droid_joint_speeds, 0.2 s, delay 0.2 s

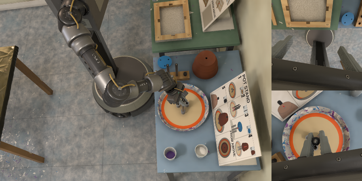R joints 67 48 -99 91 -44 -38 -48, 586 -382 164, 46 -12 -88, -19 -98 3, 15. L joints 108 21 -97 138 -77 11 -152, 361 140 414, 0 0 -100, 0 -100 0, 110. Torso joints 909. Camera 660 -912 1549, -23 37 -90, 97 21 -16

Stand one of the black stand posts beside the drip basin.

[-0.03, 0.01, 0.00, -0.02, 0.08, 0.04, -0.04, 1.00, 0.00, 0.00, 0.00, 0.01, 0.00, 0.00, 0.01, 0.00, 0.000]
